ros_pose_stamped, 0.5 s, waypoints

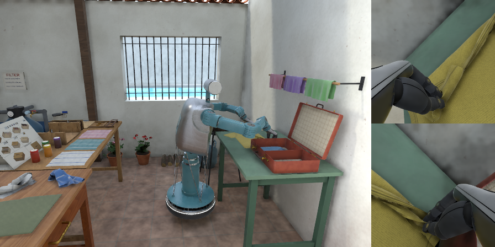R 662 -136 27, 0 0 -100, 100 4 0, 0, tips 15 39 125, 21 51 126, 5 49 125. L 567 151 40, -1 -1 -100, -100 -3 1, 0, tips 17 -39 125, 22 -50 126, 8 -48 125. Base. Camera -124 -1820 682, 4 96 -27, 100 -4 0
right_pose: {position: {x: 0.6618, y: -0.1363, z: 0.0274}, orientation: {x: -0.693, y: -0.721, z: 0.001, w: 0.002}}
right_gripper: {position: 0.0000}
right_thumb: {thumb_x: 0.0153, thumb_y: 0.0390, thumb_z: 0.1247}
right_index: {index_x: 0.0215, index_y: 0.0507, index_z: 0.1258}
right_middle: {middle_x: 0.0053, middle_y: 0.0494, middle_z: 0.1251}
left_pose: {position: {x: 0.5674, y: 0.1509, z: 0.0401}, orientation: {x: 0.719, y: -0.695, z: 0.000, w: 0.004}}
left_gripper: {position: 0.0000}
left_thumb: {thumb_x: 0.0173, thumb_y: -0.0393, thumb_z: 0.1252}
left_index: {index_x: 0.0218, index_y: -0.0504, index_z: 0.1256}
left_middle: {middle_x: 0.0077, middle_y: -0.0477, middle_z: 0.1254}
base: {forward: 0.0000, left: 0.0000, turn_left: 0.000}

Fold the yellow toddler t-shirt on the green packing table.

right_pose: {position: {x: 0.6586, y: -0.1368, z: 0.0238}, orientation: {x: -0.694, y: -0.720, z: 0.000, w: 0.001}}
right_thumb: {thumb_x: 0.0184, thumb_y: 0.0681, thumb_z: 0.1110}
right_index: {index_x: 0.0188, index_y: 0.0300, index_z: 0.1157}
right_middle: {middle_x: 0.0051, middle_y: 0.0407, middle_z: 0.1199}
left_pose: {position: {x: 0.5550, y: 0.1506, z: 0.0253}, orientation: {x: 0.719, y: -0.695, z: 0.000, w: 0.002}}
left_gripper: {position: 0.0003}
left_thumb: {thumb_x: 0.0181, thumb_y: -0.0699, thumb_z: 0.1106}
left_index: {index_x: 0.0192, index_y: -0.0317, index_z: 0.1161}
left_middle: {middle_x: 0.0049, middle_y: -0.0382, middle_z: 0.1204}
base: {forward: -0.0001, left: -0.0001, turn_left: 0.000}
